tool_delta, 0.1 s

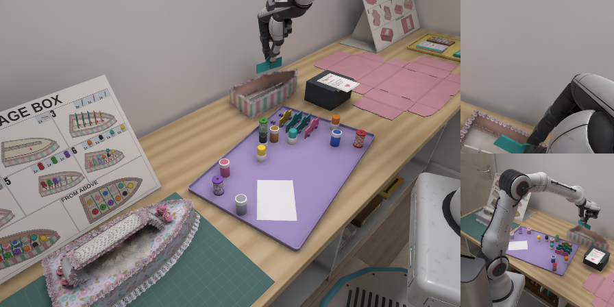R 103 395 953, -5 99 9, -44 -10 89, 0, tips 21 56 176, 23 74 178, 9 64 89, -15 60 80, -31 60 73. Base. Camera 570, -3 64 77, 100 5 0

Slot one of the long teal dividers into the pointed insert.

R501505501500498510500t501511497i502488496m500500500r500500500l501500500
